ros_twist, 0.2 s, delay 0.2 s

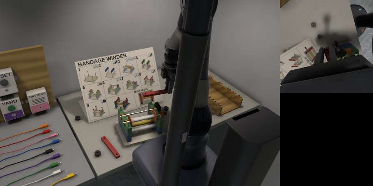R 386 -137 162, 0 0 -100, -99 16 0, 19. Base. Camera -409 462 851, 71 -39 -59, -46 -89 4

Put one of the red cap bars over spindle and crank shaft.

twist: {linear: {x: 0.008, y: 0.083, z: -0.002}, angular: {x: -0.01, y: 0.01, z: 1.42}}
gripper: {position: 0.001}
cmd_vel: {linear: {x: 0.000, y: 0.000}, angular: {z: 0.00}}
